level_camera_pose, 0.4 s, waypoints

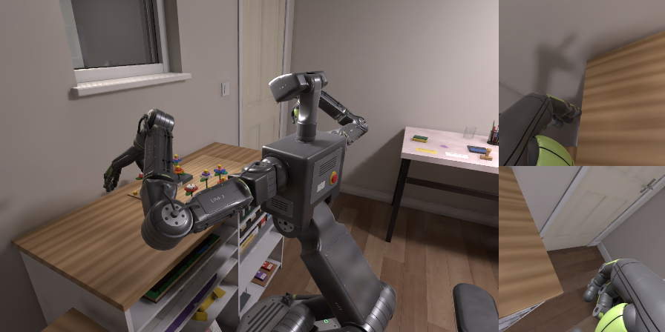R 244 401 1472, 0 100 0, -17 0 99, 19, tips 17 23 106, 17 71 108, 6 43 74, -10 40 66, -21 39 60. L -345 400 778, 0 100 0, 100 0 -1, 96, tips 15 12 123, 21 -106 124, 4 -106 125, -13 -107 122, -28 -104 102. Base. Camera 637, 0 40 92, 100 -1 0
R561600618500600500483500599019t500500500i500500500m500500500r500500500l500500500 L414600444500600500600500499096t500500500i500500500m500500500r500500500l500500500 B500500500

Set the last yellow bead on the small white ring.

Rt499500501m500500499 B500500385
